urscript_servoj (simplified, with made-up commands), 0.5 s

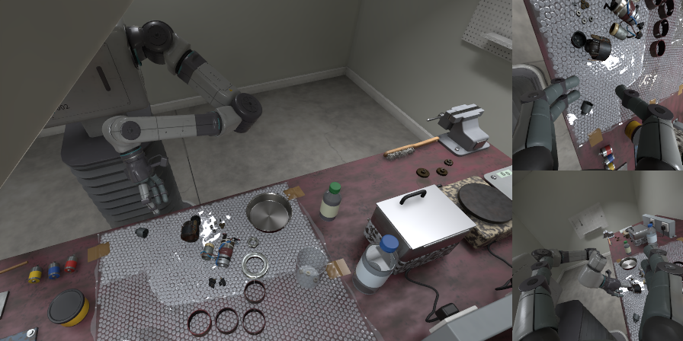R joints 41 36 -20 111 -60 67 -112, 418 -56 480, -6 100 -7, 93 3 -37, 126, tips 0 -75 146, 12 74 147, -12 74 147. L joints 47 41 -57 130 -146 109 53, 412 137 124, 46 15 -88, 88 -22 42, 52, tips 0 35 146, 12 -34 146, -12 -34 146. Torso joints 344. Camera 997 254 800, -66 21 -72, 33 94 -2
right: servoj([0.7199, 0.6285, -0.3420, 1.9448, -1.0453, 1.1771, -1.9531])
right: rq_move(0)
right: set_thumb([0.000, -0.075, 0.146])
right: set_index([0.012, 0.074, 0.147])
right: set_middle([-0.012, 0.074, 0.147])
left: servoj([0.8251, 0.7162, -0.9877, 2.2644, -2.5532, 1.8937, 0.9302])
left: rq_move(151)
left: set_thumb([0.000, 0.035, 0.146])
left: set_index([0.012, -0.034, 0.146])
left: set_middle([-0.012, -0.034, 0.146])
set_torso([0.344])

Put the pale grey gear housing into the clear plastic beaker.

right: servoj([0.7223, 0.6291, -0.3413, 1.9469, -1.0452, 1.1764, -1.9495])
left: servoj([1.1270, 0.4994, -1.3456, 2.0392, -2.3396, 1.8361, 0.8707])
set_torso([0.343])
